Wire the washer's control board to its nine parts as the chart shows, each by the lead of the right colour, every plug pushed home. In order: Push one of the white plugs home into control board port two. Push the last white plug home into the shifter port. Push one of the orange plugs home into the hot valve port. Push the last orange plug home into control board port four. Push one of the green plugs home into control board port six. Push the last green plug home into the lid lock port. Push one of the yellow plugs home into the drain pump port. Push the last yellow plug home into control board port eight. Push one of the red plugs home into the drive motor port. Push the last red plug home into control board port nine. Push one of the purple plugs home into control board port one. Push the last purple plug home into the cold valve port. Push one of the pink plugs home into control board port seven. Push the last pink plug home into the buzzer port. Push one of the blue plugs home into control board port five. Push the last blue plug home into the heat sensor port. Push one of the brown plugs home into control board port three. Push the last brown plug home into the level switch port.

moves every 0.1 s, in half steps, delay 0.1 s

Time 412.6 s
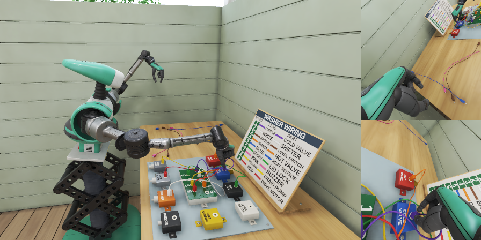C518 R554628476517598499532495595009t515530624i515564625m506543570r490540563l478539556e458585442 L458552647500600500407500536016t515475624i516432625m507457574r490460565l479461560e380565663

R487436512493500503500i500502500m500500502
R485422525494504507500m500500502l500500501
R480426547498506512500
R476442575503510517500
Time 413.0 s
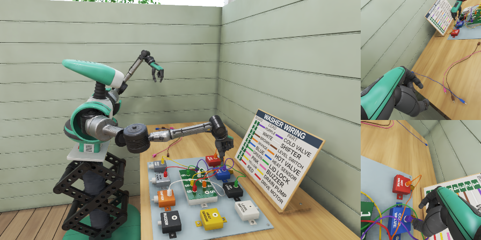C518 R551615479514599494533501594016t515525624i515569625m506543574r490540566l479539559e459578442 L458552647500600500407500536016t515475624i516432625m507457574r490460565l479461560e380565663

R470464596508512520500
R468482614512514523500e515488526
R465494619511514525500
R466498624511516525500
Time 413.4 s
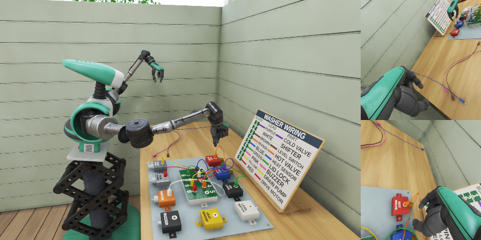C518 R544608499499600499541501591016t515525624i515569626m506543574r490540566l479539559e462576447 L458552648500600500407500536016t515475624i516432625m507457574r490460565l479461560e380565663

R464498623514516523500
R464498623514516521500
R464500623514516521500e517500538
R464498623516516522500e518498542
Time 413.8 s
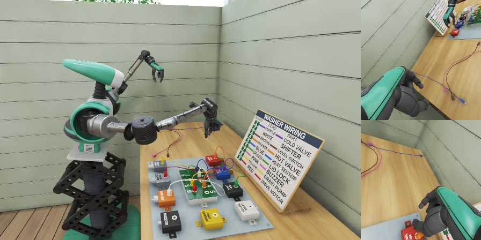C518 R536608524484598508551502586016t515525624i515569626m506543574r490540566l479539559e465576455 L458552648500600500407500536016t515475624i516432625m507457574r490460565l479461560e380565663

R464496623516514522500e517500546
R465496621516514522500e516504550
R465496621516516522500e514504550
R465492621518516520500e512504551
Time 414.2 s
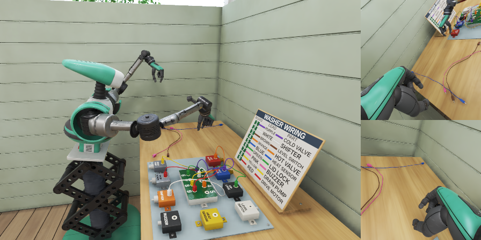C518 R528607550470593520559502581016t515525624i515569626m506543574r490540566l479539559e469576465 L458552648500600500407500536016t515475624i516432625m507457574r490460565l479461560e380565663

R463492621518516520500e511506553
R463490621519516518500e509506555
R463496621519516518500e507510557
R463492621519516518500e504508560
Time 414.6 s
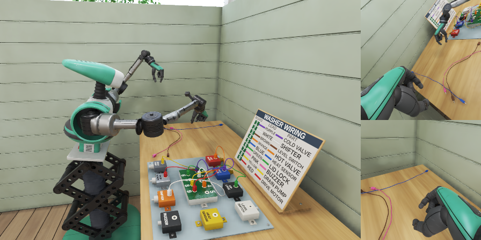C518 R520605575460585535568502574016t515525624i515569626m506543574r490540566l479539559e470578477 L458552648500600500407500536016t515475624i516432625m507457574r490460565l479461560e380565663

R464494617519516518500e502508562
R465494609519514516500e500508559
R471494592516512511500
R480496565513510509500
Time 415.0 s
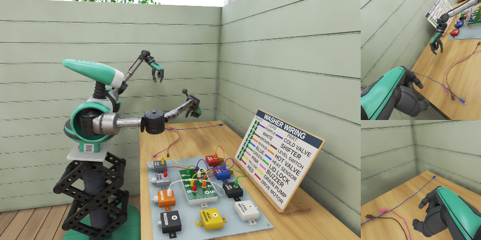C518 R512603598454574549574502567016t515525624i515569626m506543574r490540566l479539559e470579489 L458552648500600500407500536016t515475624i516432625m507457574r490460565l479461560e380565663

R488498538507506506500
R495500515
hold
hold
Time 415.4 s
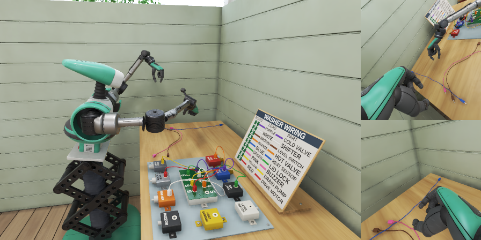C518 R510603606453571553577502564016t515525624i515569626m506543574r490540566l479539559e470580492 L458552648500600500407500536016t515475624i516432625m507457574r490460565l479461560e380565663

R500500500
hold
B500500504
B500499517
B500499535
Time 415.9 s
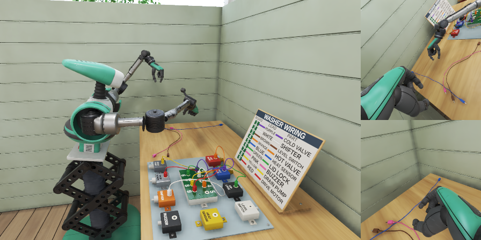C518 R510603607453571553576502565016t515525624i515569626m506543574r490540566l479539559e471580494 L457552648500600500406500535016t515475624i516432625m507457574r490460565l479461560e378565663

B501498549
B501499553
B501499546
B500499529
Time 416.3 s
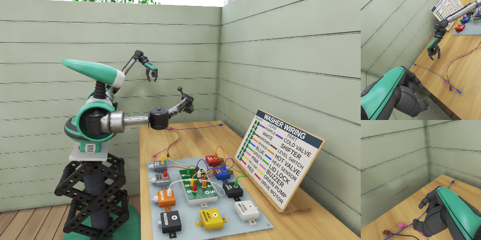C518 R499603624447571546567502574016t515525624i515569626m506543574r490540566l479539559e476580507 L442552658500600500403500523016t515475624i516432625m507457574r490460565l479461560e361565662

hold
hold
hold
hold
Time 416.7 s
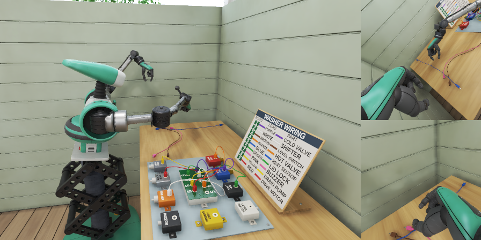C518 R496603627445571545564502576016t515525624i515569626m506543574r490540566l479539559e476580509 L438552660500600500402500520016t515475624i516432625m507457574r490460565l479461560e358565661

hold
hold
hold
hold
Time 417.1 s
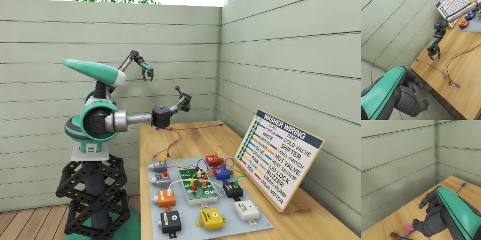C518 R496603628445571544564502576016t515525624i515569626m506543574r490540566l479539559e476580509 L438552660500600500402500520016t515475624i516432625m507457574r490460565l479461560e358565661

R498508500502500498500
R496520501
R495538503502500498500
R493550507
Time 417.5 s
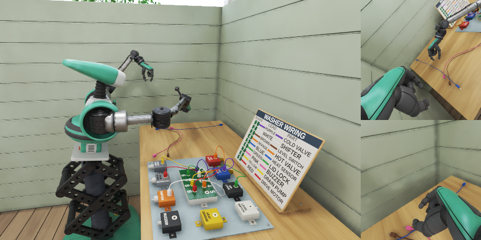C518 R496606628446571545564501576016t515525624i515569626m506543574r490540566l479539559e476582508 L438552660500600500402500520016t515475624i516432625m507457574r490460565l479461560e358565661

R491564506
R490570508
R490574508
R490574508e494530507
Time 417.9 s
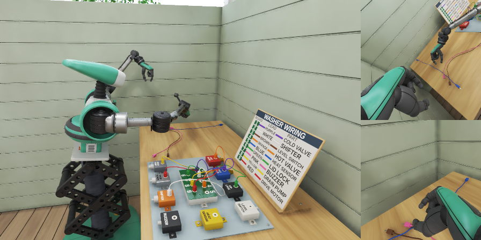C518 R494619629446571546564500577016t515525624i515569626m506543574r490540566l479539559e475589509 L438552660500600500402500520016t515475624i516432625m507457574r490460565l479461560e358565661

R490568508
R491560506
R493544503
R496530501
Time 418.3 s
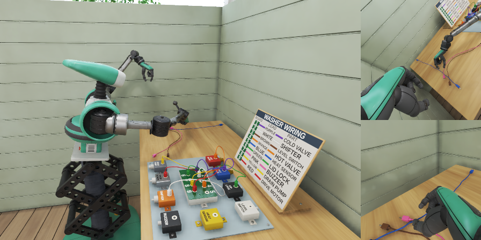C518 R492632631446570546564500577016t515525624i515569626m506543574r490540566l479539559e474595510 L438552660500600500402500520016t515475624i516432625m507457574r490460565l479461560e359565661

hold
R498504502
hold
R500500500
